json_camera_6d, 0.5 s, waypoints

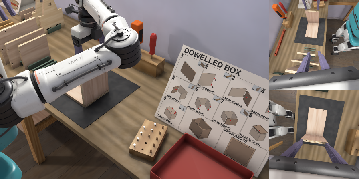R -158 -100 1080, -1 76 65, 65 -48 58, 100. L -517 -305 1168, 38 81 45, -42 58 -69, 34. Base. Camera 812, 1 -76 -65
{"right": {"position": [-0.158, -0.100, 1.080], "rotation": [-0.758, -0.429, 0.491, 0.652, -0.483, 0.584], "gripper": 0.100}, "left": {"position": [-0.517, -0.305, 1.168], "rotation": [0.820, -0.077, -0.567, -0.424, 0.583, -0.693], "gripper": 0.034}, "base": [0.000, 0.000, 0.000]}

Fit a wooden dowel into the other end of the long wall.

{"right": {"position": [-0.062, -0.001, 1.029], "rotation": [-0.764, -0.428, 0.483, 0.645, -0.484, 0.592], "gripper": 0.020}, "left": {"position": [-0.517, -0.305, 1.168], "rotation": [0.820, -0.077, -0.567, -0.424, 0.583, -0.693], "gripper": 0.034}, "base": [0.000, 0.000, 0.000]}
